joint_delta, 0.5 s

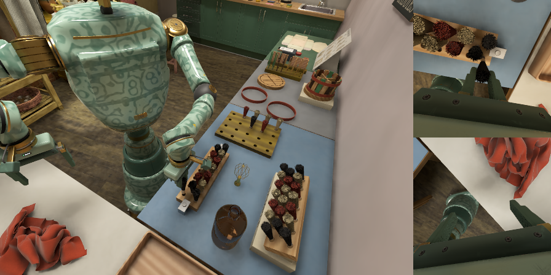R joints 118 83 -120 135 -123 100 -159, 312 -341 207, 1 0 -100, 0 -100 0, 110. L joints 66 1 -62 66 95 -124 124, 514 0 123, 1 0 -100, 44 -90 0, 24. Torso joints 414. Base. Camera 827 -158 710, -54 44 -72, 57 82 6

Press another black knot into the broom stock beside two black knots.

L482498497486466533471476 B500500500
